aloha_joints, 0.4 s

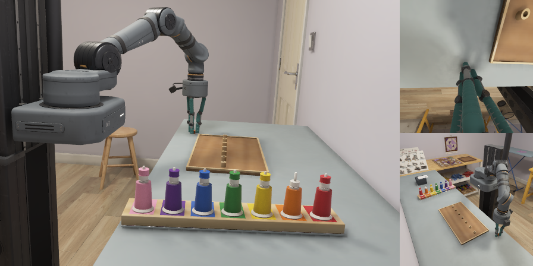R joints -84 27 57 69 -17 64 -6, 333 551 15, 0 0 -100, 71 -70 0, 18. Torso joints 709. Base. Camera 431 -924 335, -5 97 -22, 100 6 5
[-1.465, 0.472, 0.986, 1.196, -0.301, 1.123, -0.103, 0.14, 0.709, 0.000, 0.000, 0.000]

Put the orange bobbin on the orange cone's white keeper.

[-1.442, 0.465, 0.850, 1.238, -0.338, 1.235, -0.124, 0.10, 0.709, 0.000, 0.000, 0.000]
